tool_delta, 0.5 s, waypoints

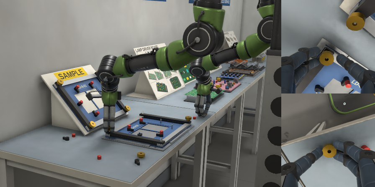R 298 457 1664, 0 100 0, -63 0 -78, 16, tips 0 -17 145, 12 17 147, -12 16 147. L -105 428 1338, 0 100 0, -6 0 100, 29, tips 0 24 146, 12 -23 147, -12 -23 146. Base. Camera 468, 1 22 98, 100 -3 0

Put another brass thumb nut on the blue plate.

R486519467500500494485t500507497i500493498m500495498 L501492474500500512501t500501500i500500500m500500500 B500500500
